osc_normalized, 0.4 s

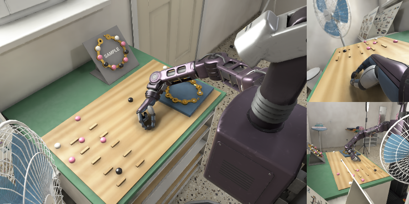R 435 -94 20, -69 39 -61, 50 87 0, 9, tips 14 24 104, 13 55 105, 6 38 53, -8 35 47, -18 35 43. Base. Camera 18 370 793, 45 -54 -71, -77 -64 0

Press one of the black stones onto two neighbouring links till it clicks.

[0.013, -0.005, -0.005, 0.000, 0.000, 0.000, 1.00, -0.012, 0.001, -0.005, 0.000, 0.000, 0.000, 0.000, 0.000, 0.000, 0.002, 0.011, -0.010, 0.000, 0.000, 0.000, 0.000, 0.000, 0.000]
